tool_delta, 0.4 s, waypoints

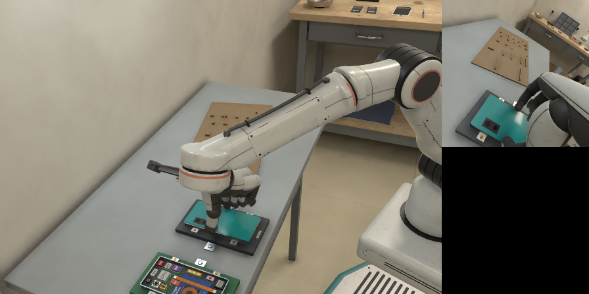R -37 668 682, -9 100 4, 41 0 91, 38, tips 22 26 170, 22 107 172, 9 64 89, -14 60 80, -31 59 72. Base. Camera 706, -3 57 82, 100 5 0

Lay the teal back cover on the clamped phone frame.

R500500501500500500504t503498505i500505506m500500500r500500500l501500500 B500500500
